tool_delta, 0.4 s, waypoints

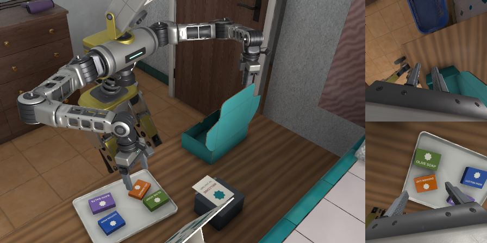R -123 848 800, 16 99 -7, -38 0 -92, 93. L 293 767 1261, 0 100 0, 20 0 -98, 30. Base. Camera 928, 2 61 79, 100 -3 0

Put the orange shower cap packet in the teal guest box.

R499499512500500500500 L500500500 B500500500
